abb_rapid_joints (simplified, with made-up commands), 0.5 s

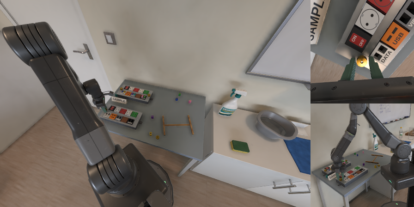R joints 9 50 92 0 38 -73, 523 -138 57, 0 0 -100, -90 44 0, 30. Torso joints 480. Base. Head -43 50. Camera -112 -54 737, 47 -44 -76, -69 -73 0
MoveAbsJ [8.8,49.7,92.4,-0.1,37.8,-72.8], v10, fine, tool0;
g_MoveTo 29.5;
Set_torso [479.5];
Set_base [0.0,0.0,0.0];
Set_head [-43.4,49.8];

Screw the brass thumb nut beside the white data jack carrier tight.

MoveAbsJ [8.8,49.8,92.3,-0.2,38.1,-135.8], v10, fine, tool0;
Set_base [-0.1,0.0,0.0];
